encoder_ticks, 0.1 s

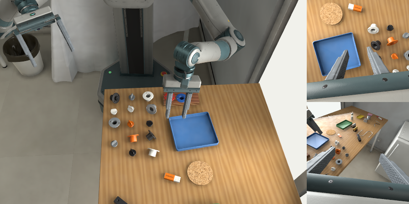R joints 54 48 -20 131 -114 82 25, 622 -213 346, 72 49 -49, 57 -82 0, 128. L joints 65 33 -47 95 -122 103 51, 725 230 149, 31 -8 -95, 10 -99 11, 53. Torso joints 668. Camera 1327 157 1066, -58 -1 -81, -3 100 1
2658,2592,1815,3536,748,2982,2332,128,2785,2424,1518,3125,660,3216,2624,53,668

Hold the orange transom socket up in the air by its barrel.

2658,2593,1816,3536,749,2981,2331,128,2881,2305,1414,2919,717,3229,2636,47,668
